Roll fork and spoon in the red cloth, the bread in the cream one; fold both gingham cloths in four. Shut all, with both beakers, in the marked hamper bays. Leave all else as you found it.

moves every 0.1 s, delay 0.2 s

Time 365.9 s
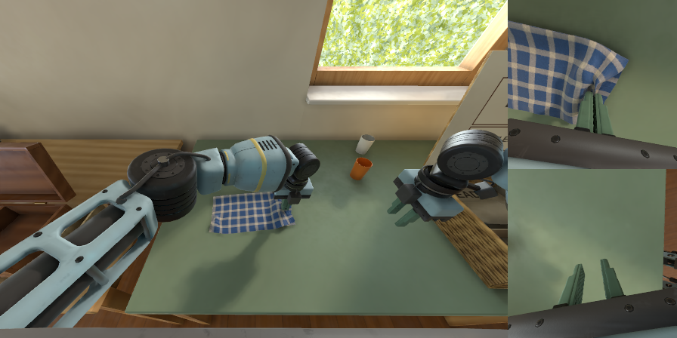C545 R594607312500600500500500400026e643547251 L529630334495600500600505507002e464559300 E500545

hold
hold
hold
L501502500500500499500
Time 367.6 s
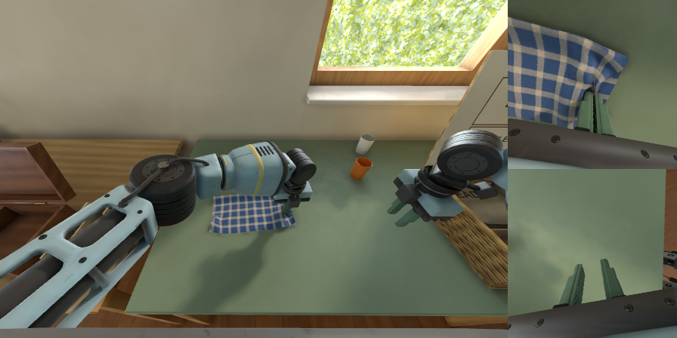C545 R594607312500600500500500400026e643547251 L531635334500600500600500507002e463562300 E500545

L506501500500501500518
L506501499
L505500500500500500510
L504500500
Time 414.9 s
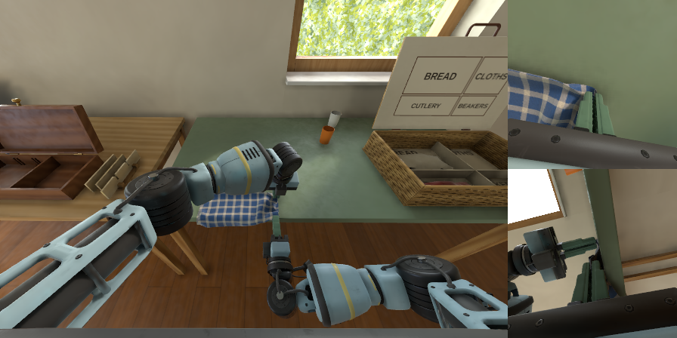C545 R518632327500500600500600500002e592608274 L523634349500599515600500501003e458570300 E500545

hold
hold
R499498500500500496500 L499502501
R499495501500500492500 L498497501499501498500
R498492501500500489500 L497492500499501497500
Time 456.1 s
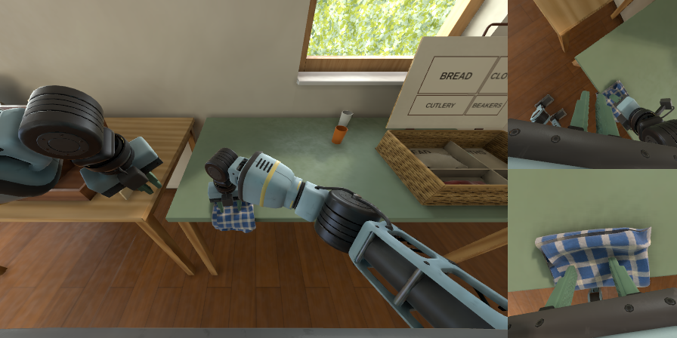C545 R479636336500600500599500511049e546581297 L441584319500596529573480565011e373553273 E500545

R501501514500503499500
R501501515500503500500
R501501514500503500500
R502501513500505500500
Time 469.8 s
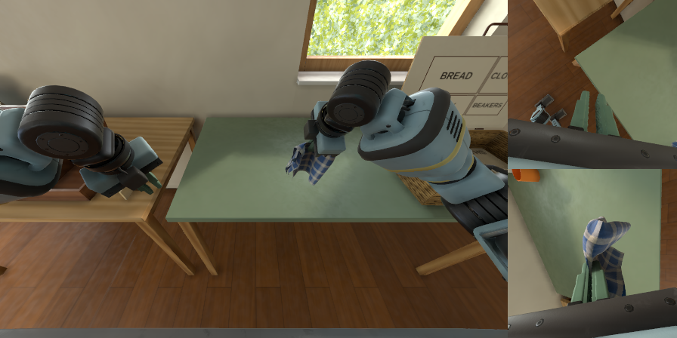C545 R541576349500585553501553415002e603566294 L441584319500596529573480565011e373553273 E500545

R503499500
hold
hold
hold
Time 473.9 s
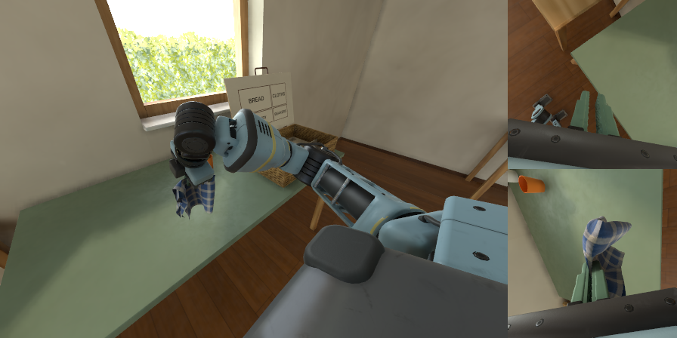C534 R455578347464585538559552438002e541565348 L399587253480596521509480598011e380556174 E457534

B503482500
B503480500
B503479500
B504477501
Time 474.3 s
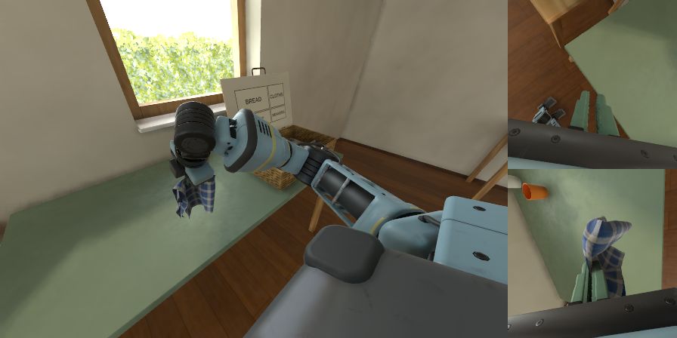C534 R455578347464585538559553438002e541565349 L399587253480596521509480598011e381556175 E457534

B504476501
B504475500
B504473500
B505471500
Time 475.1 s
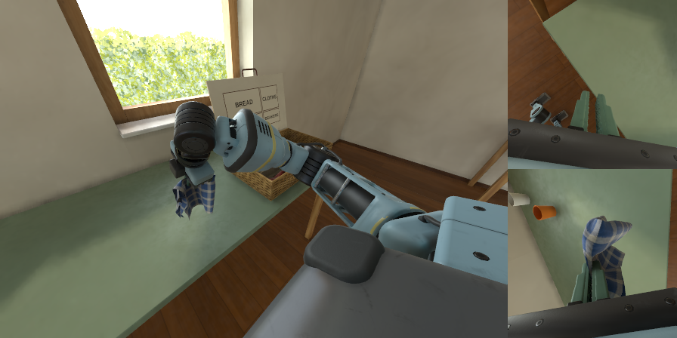C534 R455578347464585538559552438002e541565348 L399587253480596521509480598011e380556174 E457534

B505466500
B506465501
B506465501
B506464500
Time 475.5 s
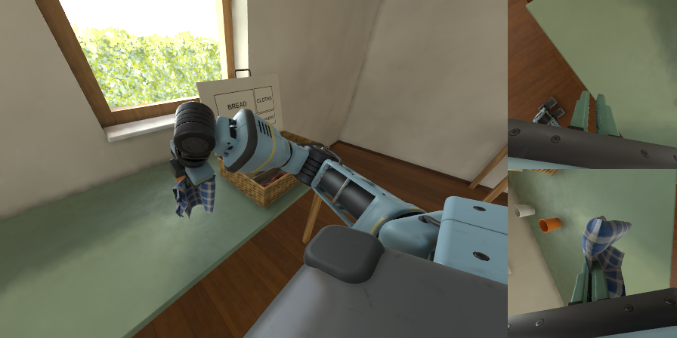C534 R455578347464585538559552438002e542565350 L399587254480596521509480598011e382556175 E457534

B506462500
B506462500
B506461500
B506461500
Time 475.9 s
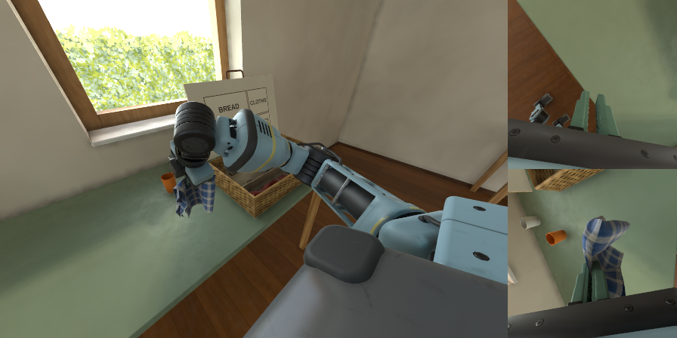C534 R455578347464585538559552438002e543565350 L399587254480596522509480598011e382556176 E457534

B507460501
B507460501
B506459500
B506459500
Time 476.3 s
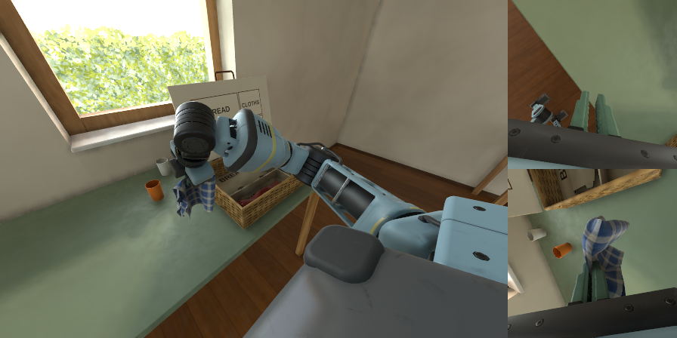C534 R455578347464585538559552438002e541565348 L399587253480596521509480598011e380556174 E457534

B507459500
B507459500
B507459500
B507459501
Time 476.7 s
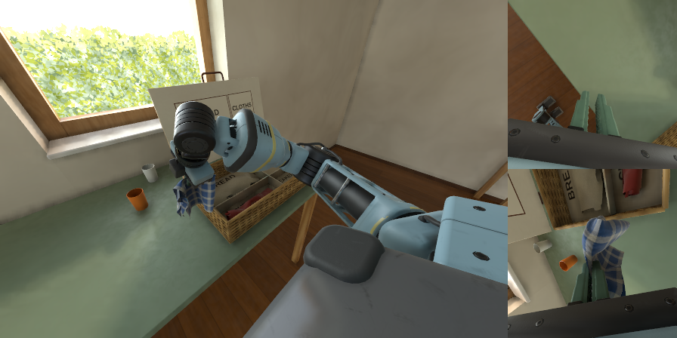C534 R454578347464585538559553438002e541565348 L399587253480596521509480598011e380556174 E457534

B507459501
B506458500
B506459500
B506459500
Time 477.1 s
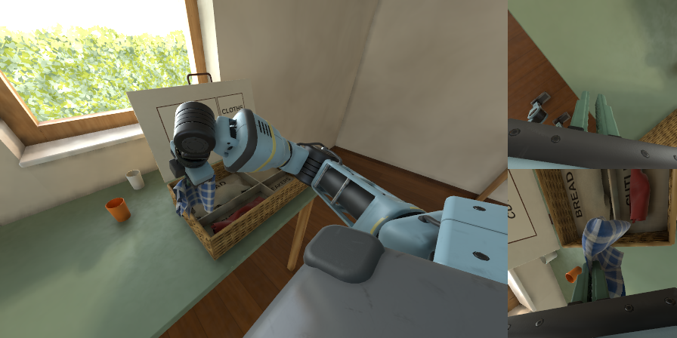C534 R455578347464585538559552438002e541565348 L399587253480596521509480598011e380556174 E457534

B507460500
B507460500
B507461500
B506461501
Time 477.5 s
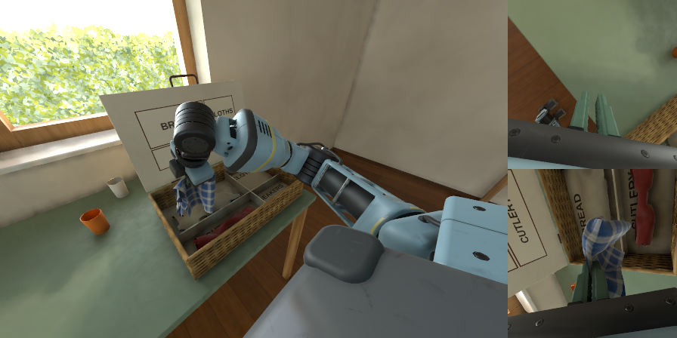C534 R455578347464585538559553438002e541565348 L399587253480596521509480598011e380556174 E457534

B506462501
B506462500
B506463500
B506464500
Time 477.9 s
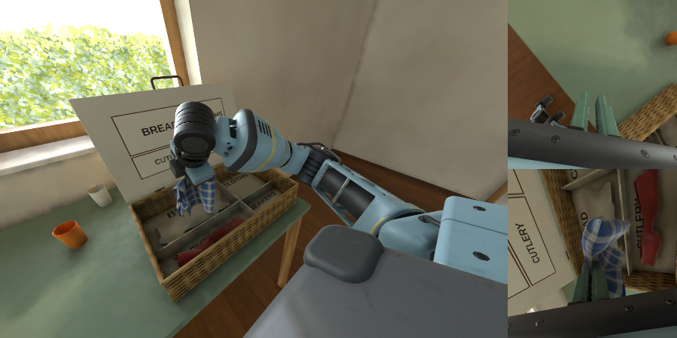C534 R455578347464585538559552438002e541565348 L399587253480596521509480598011e380556174 E457534

B505465500
B505466500
B505467500
B505468500
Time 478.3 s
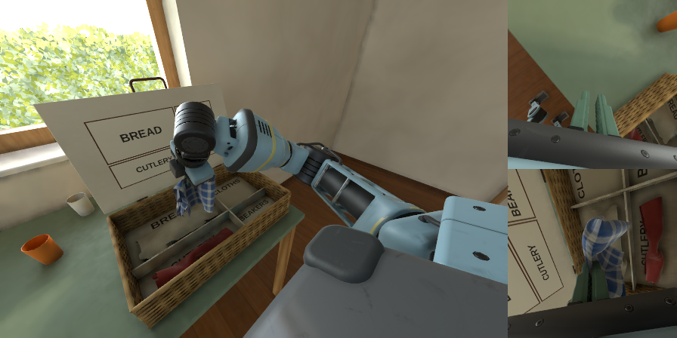C535 R455578347464585538559552438002e541565348 L399587253480596521509480598011e380556173 E457534

B505469501
B505471501
B505472500
B505473500
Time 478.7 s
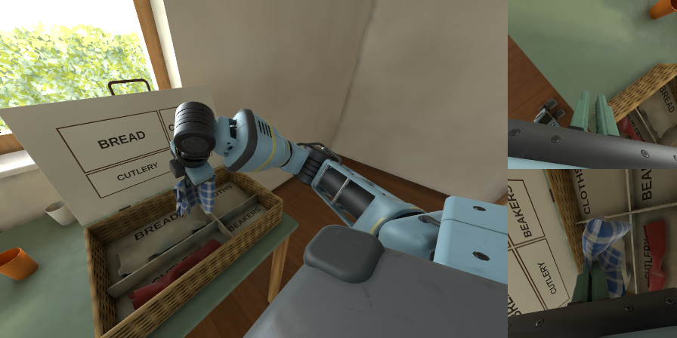C534 R455578347464585538559552438002e541565348 L399587253480596521509480598011e380556174 E457534

B504474500
B504476500
B504477500
B503478500
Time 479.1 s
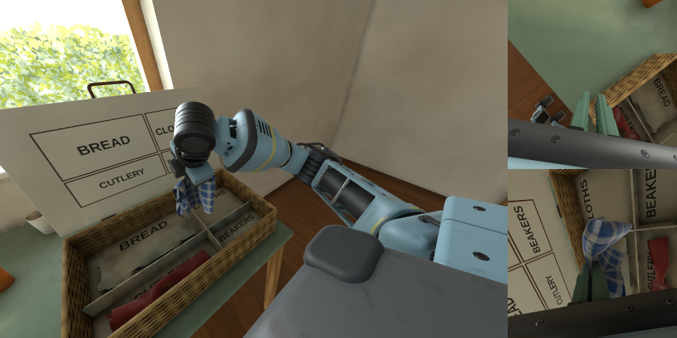C535 R455578347464585538559552438002e541565348 L399587253480596521509480598011e380556173 E457534

B503480500
B503482500
B503483500
B502484500
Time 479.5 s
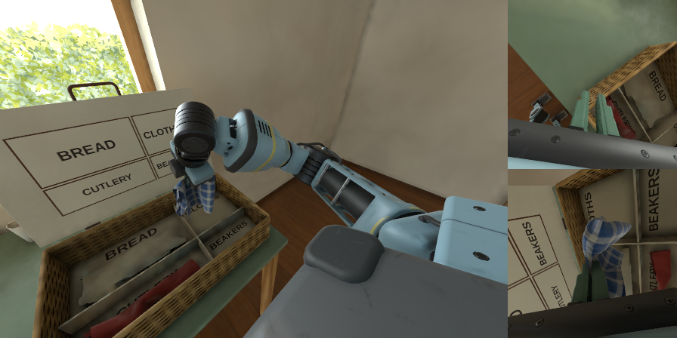C534 R455578347464585538559552438002e542565349 L399587253480596521509480598011e381556174 E457534

B502486500
B502488500
B502490500
B502492501
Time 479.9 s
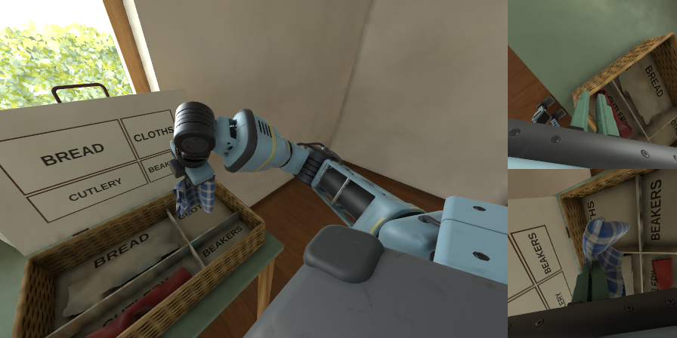C535 R455578347464585538559552438002e541565348 L399587253480596521509480598011e380556173 E457534

B501493500
B501495500
B500496500
hold
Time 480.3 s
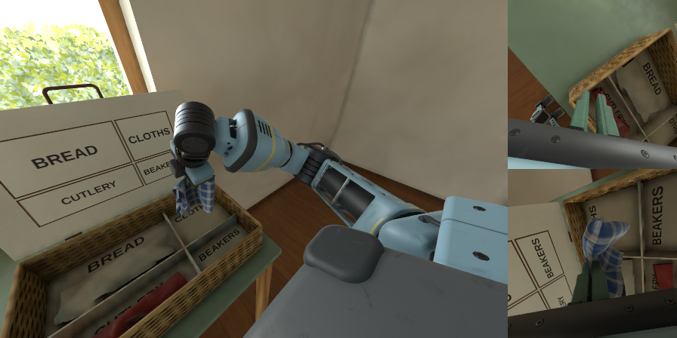C534 R455578347464585538559552438002e541565348 L399587253480596521509480598011e380556174 E457534

hold
hold
hold
hold
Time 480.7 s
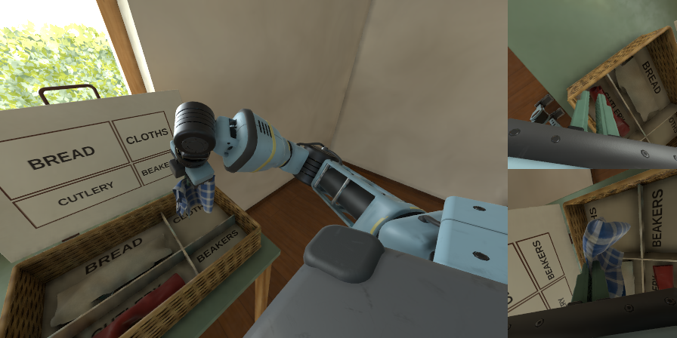C534 R455578347464585538559552438002e541565348 L399587253480596521509480598011e380556174 E457534

hold
hold
hold
hold
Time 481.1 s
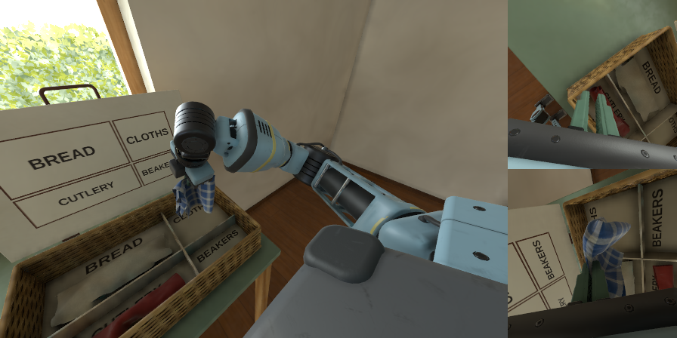C534 R455578347464585538559552438002e541565348 L399587253480596521509480598011e380556174 E457534

hold
E508502
E532509
E565518
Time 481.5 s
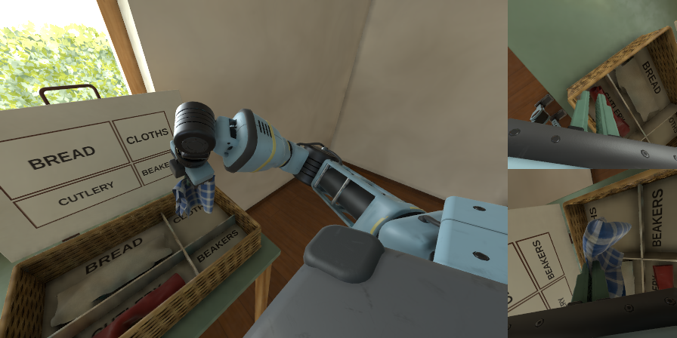C534 R455578347464585538559552438002e541565348 L399587253480596521509480598011e380556174 E457534

E596527
E615533
E616533
E598528
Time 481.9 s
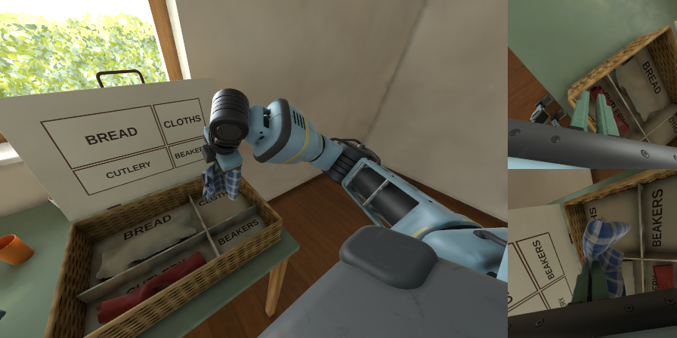C538 R480577355473585545544552427002e565564337 L406586275485596525529480593011e371555201 E469538

E565518
hold
hold
hold
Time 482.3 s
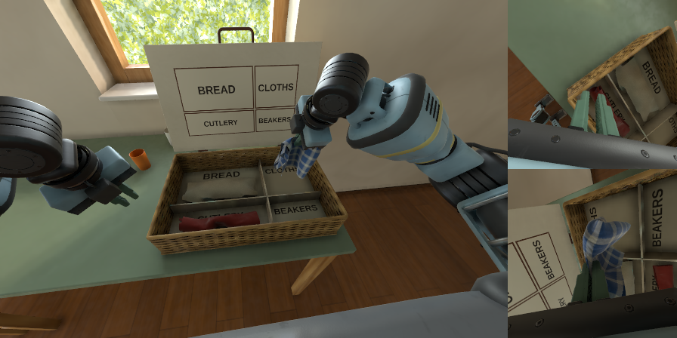C545 R531575354493585552511552416002e601562304 L431584310496596529564480574011e369553257 E493545

hold
hold
hold
R500501501497500500500
R501502502493500500500e498491503
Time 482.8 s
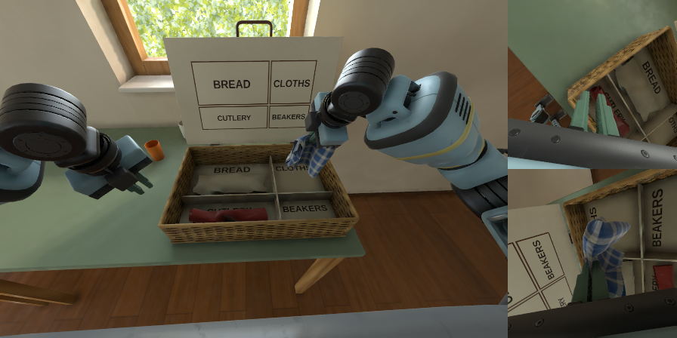C546 R540575351497585552505552415002e606561297 L437584316498596529570480569011e371553267 E497546

R502503503489500500500e497484504
R503503504487500499500e495482505
R502503505486500499500e493482506
R502504505485500499500e492482506
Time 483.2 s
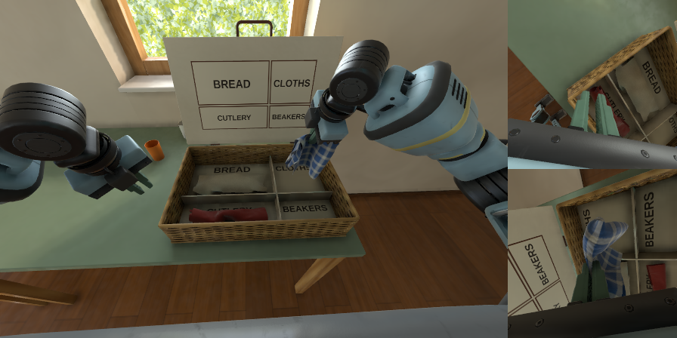C546 R540575352497590544505544410002e606558298 L437584316498596529570480569011e371553267 E497546

R502503505485500500500e490483506
R503503504486501500500e489483506
R502504504486501499500e489484505
R502503504486500499500e486485506
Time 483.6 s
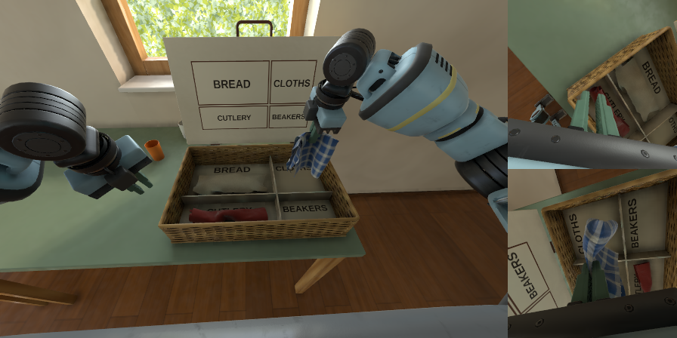C546 R541577355498598521505521402002e602551300 L437584316498596530570480569011e371553267 E497546

R502502504488500500500e486488506
R502501503492500500500e490491504
R501501501496500500500
hold
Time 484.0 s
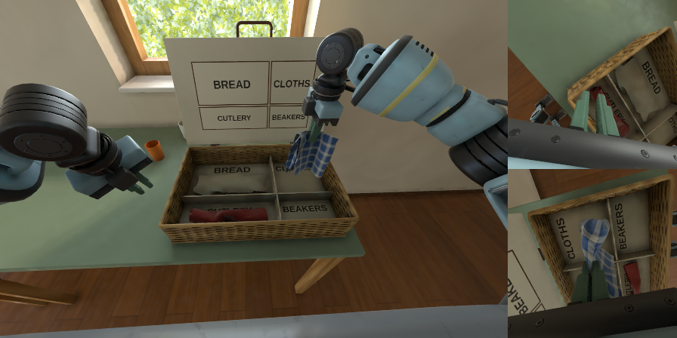C546 R542579356500600502505502400002e597545302 L437584316498596529570480569011e371553267 E497546

hold
hold
hold
R500500500499500500500
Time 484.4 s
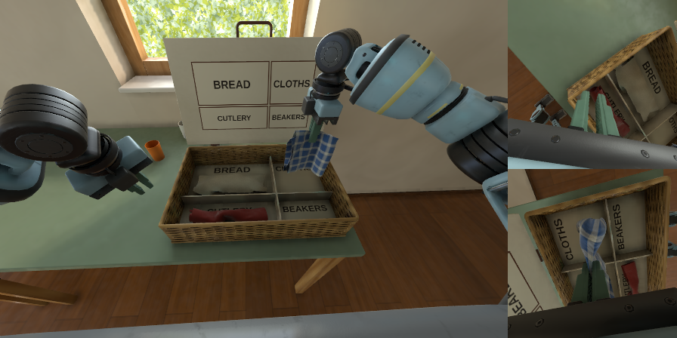C546 R542579357500600501505501400002e595544303 L437584316498596529570480569011e371553267 E497546

hold
R500500500
hold
hold
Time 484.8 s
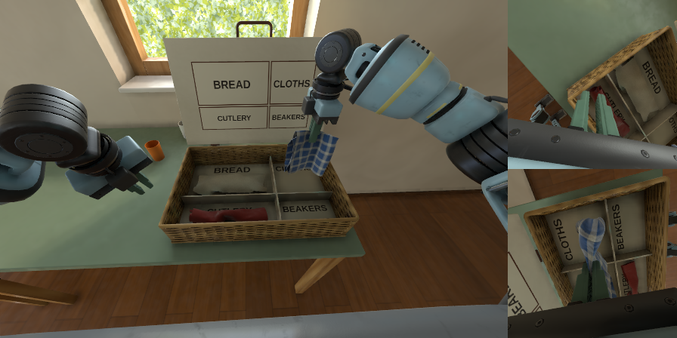C546 R542579357500600500505500400002e595544303 L437584316498596529570480569011e371553267 E497546

hold
hold
hold
hold
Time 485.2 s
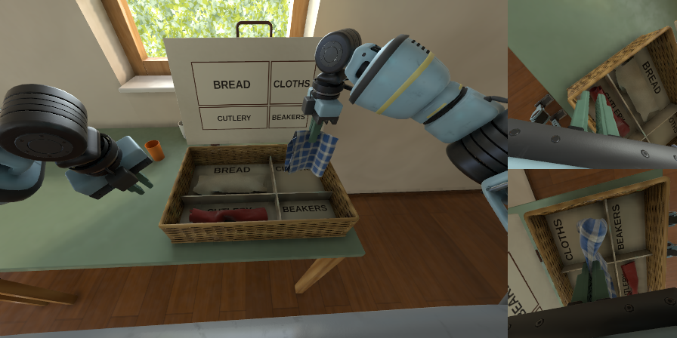C546 R542579357500600500505500400002e595544303 L437584316498596529570480569011e371553267 E497546

hold
hold
hold
hold
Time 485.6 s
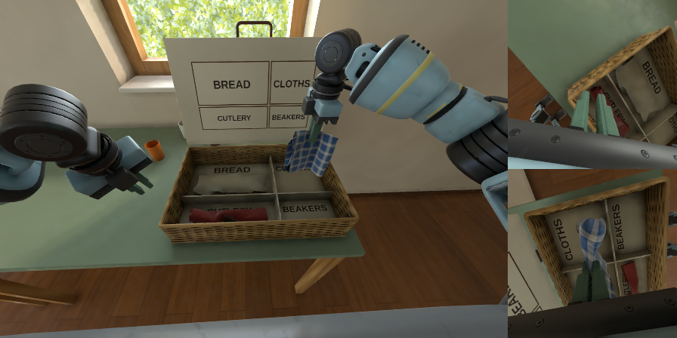C546 R542579357500600500505500400002e595544303 L437584316498596529570480569011e371553267 E497546

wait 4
R500504504501500500500
R500507509
R500511514502500500500
R500513517503500499500
R500515518504500499500
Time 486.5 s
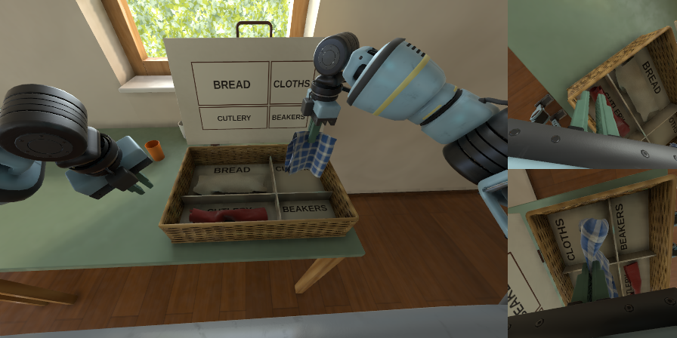C546 R542581359499600501505501400002e594544303 L437584316498596529570480569011e371553267 E497546

R501514519504500500500
R501514519503500501500
R500515518503500500500
R500516517504500500500
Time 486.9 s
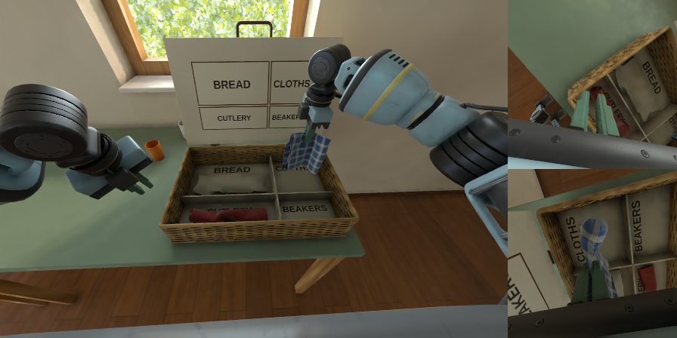C546 R542586366500600506505506400002e591547305 L437584316498596529570480569011e371553267 E497546

R500517515505500500500
R500518513506501500500
R500520512506500500500
R500520511506500500500
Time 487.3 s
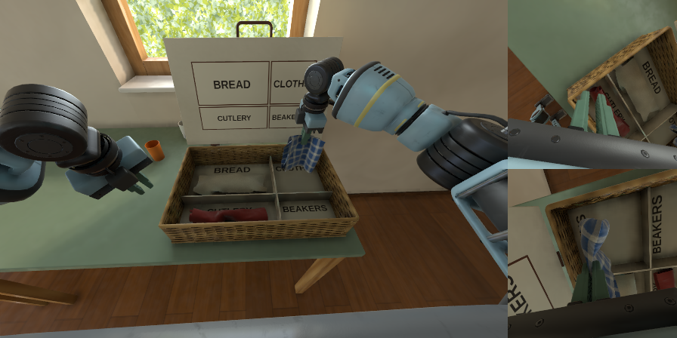C546 R542594374500599512505512401002e588550306 L437584316498596529570480569011e371553267 E497546

R500521510506500500500e504508498
R500520503505500501500
R500520496504500501500
R500519492505500500500
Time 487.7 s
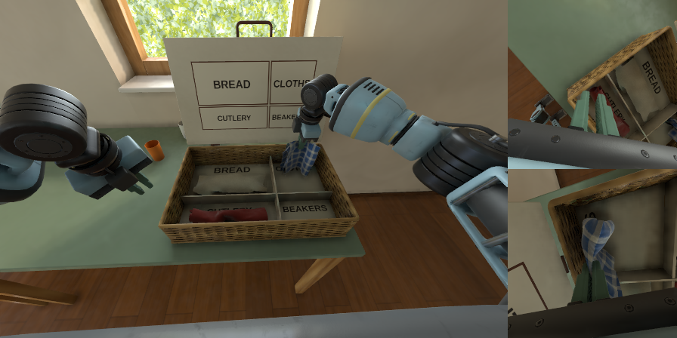C546 R542603378500598521505521402002e589554305 L437584316498596529570480569011e371553267 E497546

R501519490506500500500
R501518488508500500500
R501516487508500501500
R500513489507500501500
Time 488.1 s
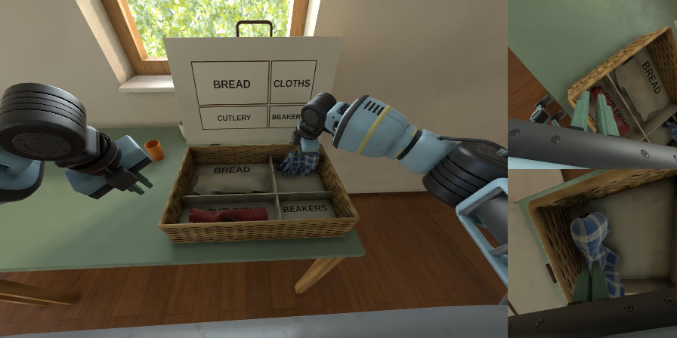C546 R543611375499596529505529404002e595558303 L437584316498596529570480569011e371553267 E497546

R500509492505500500500
R500505495503500500500
hold
hold
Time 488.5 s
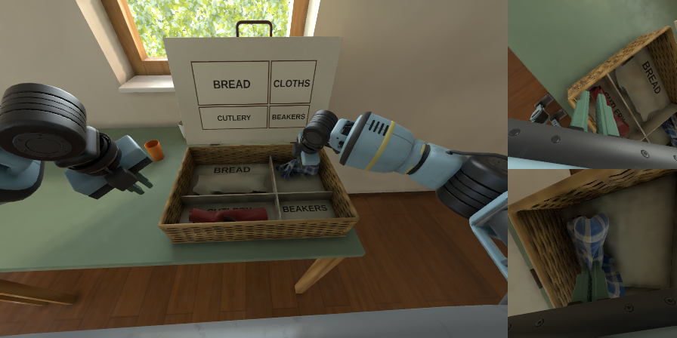C546 R543616371499593537504537407002e602562299 L437584316498596529570480569011e371553267 E497546

hold
R500494501499500500500
R500486502497500500500
R499478502496500500500
R499473502495500500500
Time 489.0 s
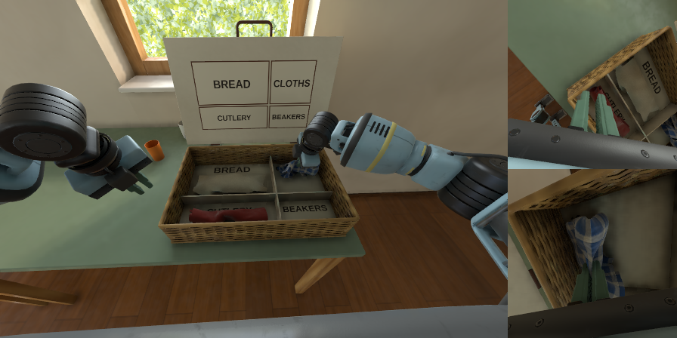C546 R543615370498593538504538407002e602562299 L437584316498596529570480569011e371553267 E497546

R499472499493500499500e492482506
R500472495493500499500e494481505
R500473491492500500500
R500474487492500500500
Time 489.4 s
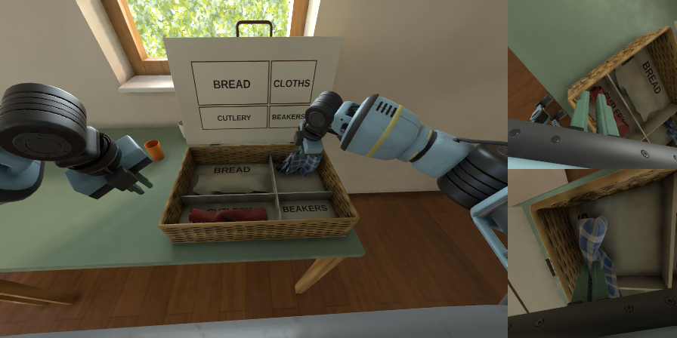C546 R542605371499595530504530405002e599557301 L437584316498596529570480569011e371553267 E497546

R500475485492500500500
R501476484492500499500
R501483478493500499500
R501489473494500500500
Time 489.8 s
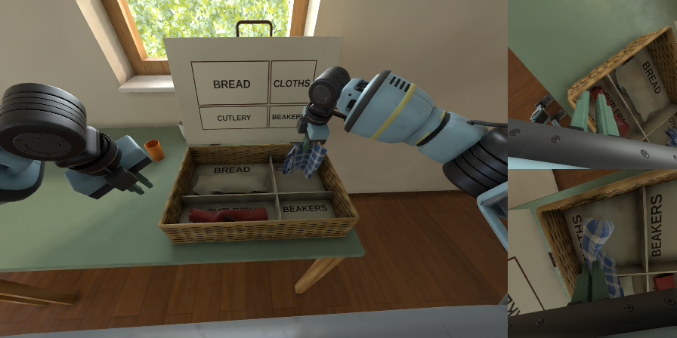C546 R542593366499598520505520402002e598550302 L437584316498596529570480569011e371553267 E497546

R502493470494500500500
R502495470494500500500
R501498470495500500500e512498494
R501501471495500500500e511499494
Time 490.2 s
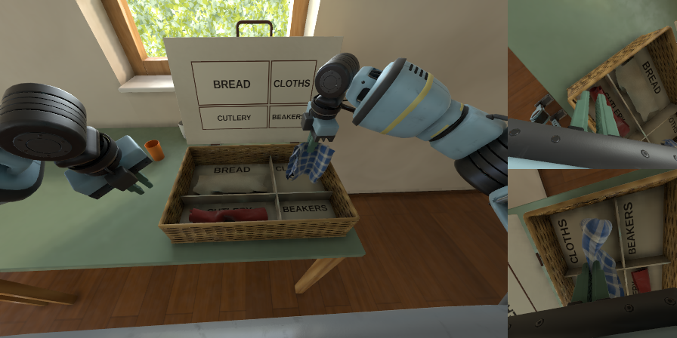C546 R543588355500599510505510401002e602548300 L437584316498596529570480569011e371553267 E497546

R501507472495500499500e510503494
R501513475495500500500
R500521484496500500500
R500524495
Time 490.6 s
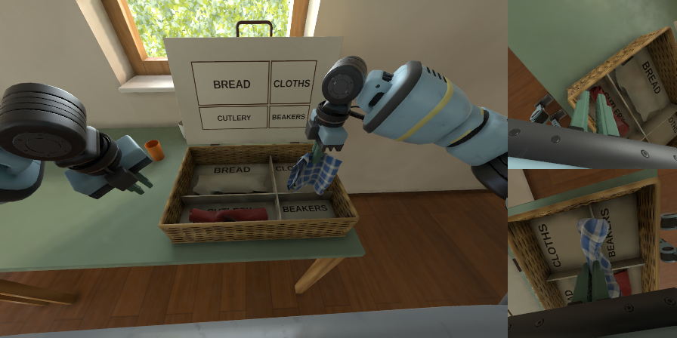C546 R544588343500600504505504400002e607549298 L437584316498596530570480569011e371553267 E497546

R500522500
R500517502
R500509502
R500503501
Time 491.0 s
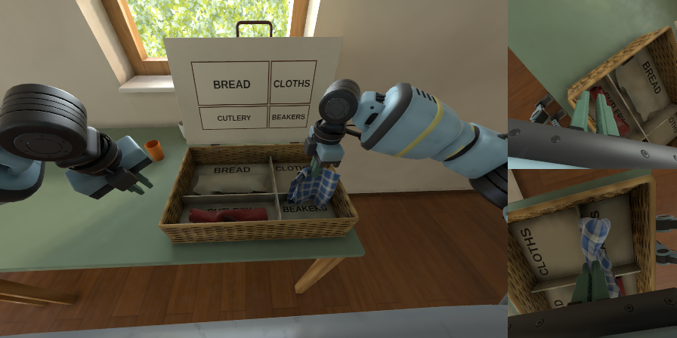C546 R544598339500600500505500400002e608554297 L437584316498596529570480569011e371553267 E497546

hold
hold
hold
hold
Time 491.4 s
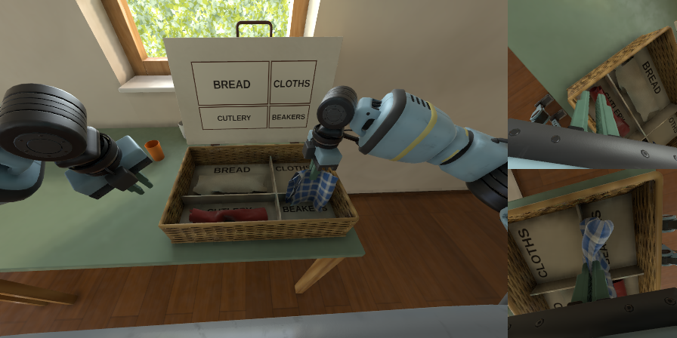C546 R544600339500600500505500400002e608555297 L437584316498596529570480569011e371553267 E497546

hold
hold
hold
hold
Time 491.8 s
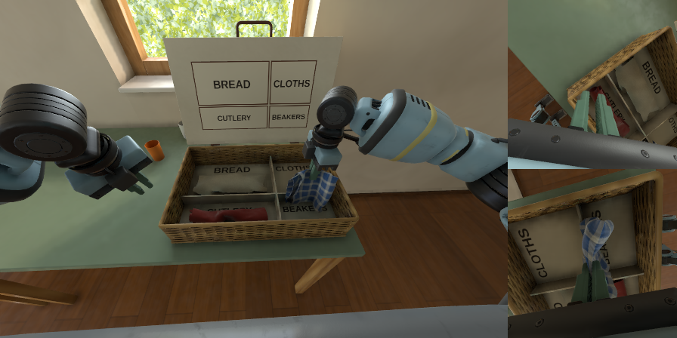C546 R544600339500600500505500400002e608555296 L437584316498596529570480569011e371553267 E497546

hold
hold
hold
hold
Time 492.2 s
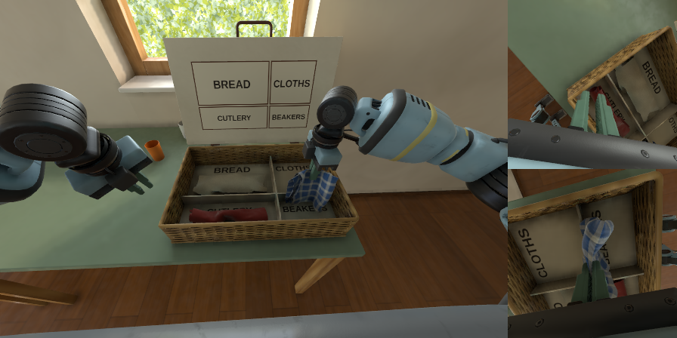C546 R544600339500600500505500400002e608555296 L437584316498596529570480569011e371553267 E497546

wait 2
R500502503
R500505506
R499508510
R499509513
